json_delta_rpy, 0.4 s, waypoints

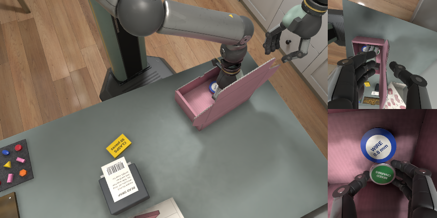R 562 81 24, 22 0 -98, 3 100 1, 52, tips 0 -35 145, 23 27 145, 0 35 146, -23 27 146. L 598 187 249, 2 -20 -98, 100 0 2, 29, tips 0 24 145, 23 -23 146, 0 -22 146, -23 -23 147. Base. Camera 769 -356 835, -34 24 -91, 58 81 0

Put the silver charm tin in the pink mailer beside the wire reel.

{"right": {"position": {"x": -0.3, "y": -0.9, "z": -3.0}, "rotation": {"roll": -0.2, "pitch": -0.1, "yaw": 0.0}, "grip": 0.43, "thumb": {"thumb_x": 0.0, "thumb_y": -1.0, "thumb_z": 0.0}, "index": {"index_x": 0.0, "index_y": 1.1, "index_z": 0.0}, "middle": {"middle_x": 0.0, "middle_y": 1.0, "middle_z": 0.0}, "ring": {"ring_x": 0.0, "ring_y": 1.0, "ring_z": 0.0}}, "left": {"position": {"x": 0.1, "y": 0.3, "z": -0.1}, "grip": 0.24, "thumb": {"thumb_x": 0.0, "thumb_y": 0.4, "thumb_z": 0.1}, "index": {"index_x": 0.0, "index_y": 0.1, "index_z": 0.1}, "middle": {"middle_x": 0.0, "middle_y": -0.3, "middle_z": 0.1}, "ring": {"ring_x": 0.0, "ring_y": -0.4, "ring_z": 0.2}}, "base": {"forward": 0.1, "left": 0.0, "turn_left": 0.0}}
